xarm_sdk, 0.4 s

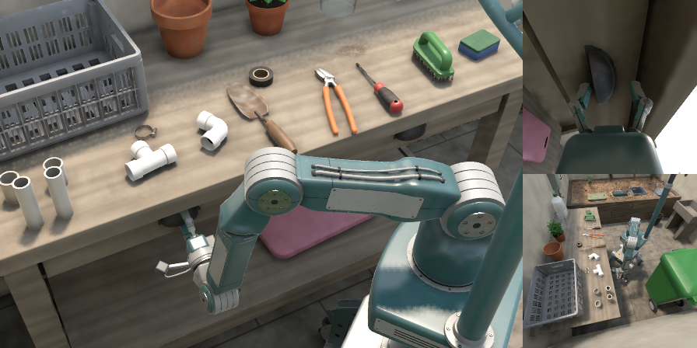R 586 108 52, 78 -58 24, -19 14 97, 54. Base. Camera 6 901 1181, 31 -63 -71, -89 -45 1
arm.set_servo_cartesian([585.8, 108.1, 51.8, 76.4, 0.0, 53.5])
arm.set_gripper_position(659)
base.move(0.0, 0.0, 0.0)

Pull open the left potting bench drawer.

arm.set_servo_cartesian([590.9, 104.3, 52.1, 76.3, -0.3, 53.4])
arm.set_gripper_position(0)
base.move(0.0, 0.1, 0.0)
